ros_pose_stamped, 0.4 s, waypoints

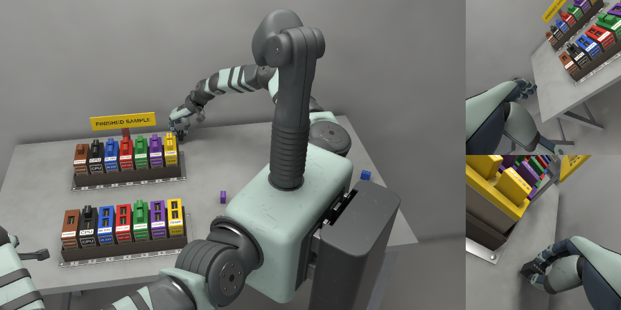R 654 -339 895, 0 -1 -100, 90 44 0, 11, tips 12 26 105, 21 49 105, 6 51 105, -8 34 49. L 455 379 1073, 0 0 -100, -87 50 0, 81, tips 13 27 93, 18 -105 93, 4 -106 95, -11 -106 91. Base. Camera -253 590 1873, 45 -62 -64, -81 -59 0
right_pose: {position: {x: 0.6542, y: -0.3389, z: 0.8946}, orientation: {x: 0.528, y: 0.849, z: -0.002, w: 0.002}}
right_gripper: {position: 0.0114}
right_thumb: {thumb_x: 0.0122, thumb_y: 0.0259, thumb_z: 0.1046}
right_index: {index_x: 0.0209, index_y: 0.0488, index_z: 0.1055}
right_middle: {middle_x: 0.0057, middle_y: 0.0511, middle_z: 0.1051}
right_ring: {ring_x: -0.0081, ring_y: 0.0337, ring_z: 0.0492}
left_pose: {position: {x: 0.4546, y: 0.3787, z: 1.0733}, orientation: {x: -0.501, y: 0.866, z: -0.002, w: 0.001}}
left_gripper: {position: 0.0806}
left_thumb: {thumb_x: 0.0132, thumb_y: 0.0273, thumb_z: 0.0927}
left_index: {index_x: 0.0177, index_y: -0.1055, index_z: 0.0931}
left_middle: {middle_x: 0.0037, middle_y: -0.1060, middle_z: 0.0949}
left_ring: {ring_x: -0.0109, ring_y: -0.1063, ring_z: 0.0913}
base: {forward: 0.0000, left: 0.0000, turn_left: 0.000}

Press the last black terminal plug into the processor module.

right_pose: {position: {x: 0.6328, y: -0.2997, z: 0.9851}, orientation: {x: 0.515, y: 0.857, z: -0.001, w: 0.003}}
right_gripper: {position: 0.0000}
right_thumb: {thumb_x: 0.0137, thumb_y: 0.0385, thumb_z: 0.1007}
right_index: {index_x: 0.0186, index_y: 0.0414, index_z: 0.1032}
right_middle: {middle_x: 0.0048, middle_y: 0.0464, middle_z: 0.1028}
right_ring: {ring_x: -0.0081, ring_y: 0.0347, ring_z: 0.0476}
left_pose: {position: {x: 0.4539, y: 0.3789, z: 1.0735}, orientation: {x: -0.501, y: 0.866, z: -0.003, w: 0.001}}
left_thumb: {thumb_x: 0.0130, thumb_y: 0.0273, thumb_z: 0.0921}
left_index: {index_x: 0.0177, index_y: -0.1060, index_z: 0.0931}
left_middle: {middle_x: 0.0037, middle_y: -0.1061, middle_z: 0.0948}
left_ring: {ring_x: -0.0108, ring_y: -0.1064, ring_z: 0.0912}
base: {forward: -0.0001, left: 0.0000, turn_left: 0.000}
